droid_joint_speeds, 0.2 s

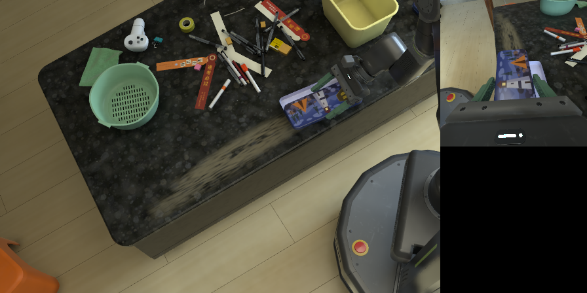R joints -38 46 121 -99 -55 -164, 237 382 507, -49 64 -59, 79 61 0, 82. Torso joints 68. Camera -446 278 1846, 33 24 -91, 27 -95 -15

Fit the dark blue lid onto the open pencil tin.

[0.06, 0.00, 0.01, -0.05, -0.01, -0.01, 0.36, 0.000]
